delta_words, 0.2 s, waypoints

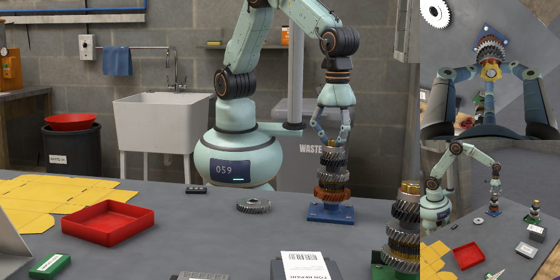R 324 275 1228, 0 100 0, 97 0 -25, 32, tips 0 -24 144, 23 15 145, -19 9 145. Base. Camera 487, 0 22 98, 100 1 0

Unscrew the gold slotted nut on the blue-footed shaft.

R right 1 up 1 away 4 ccw 27 close 15t500534479i461467462m543487465 B500500500
